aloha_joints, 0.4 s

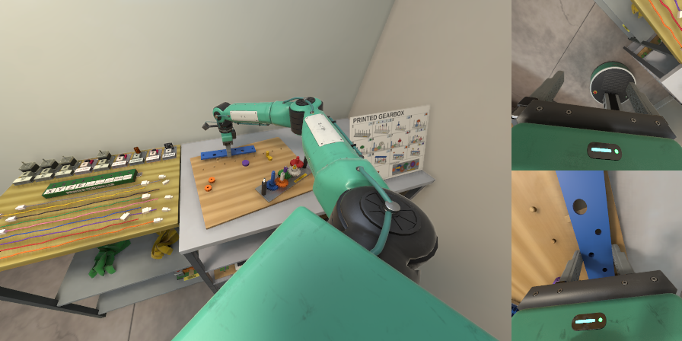R joints 87 48 -101 63 -85 77 -44, 708 -468 36, -1 1 -100, 84 -54 -1, 51. L joints 110 57 -96 109 104 -97 52, 534 299 267, 0 0 -100, 0 -100 0, 110. Torso joints 636. Base. Head -46 44. Camera 113 -59 581, 50 -51 -70, -72 -70 0
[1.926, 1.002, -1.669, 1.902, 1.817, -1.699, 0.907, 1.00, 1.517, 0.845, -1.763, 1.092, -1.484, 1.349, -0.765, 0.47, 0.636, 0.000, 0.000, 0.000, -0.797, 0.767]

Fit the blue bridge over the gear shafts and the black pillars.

[1.926, 1.002, -1.668, 1.903, 1.817, -1.699, 0.908, 1.00, 1.585, 0.970, -1.759, 1.283, -1.504, 1.401, -0.332, 0.38, 0.636, 0.000, 0.000, 0.000, -0.797, 0.767]
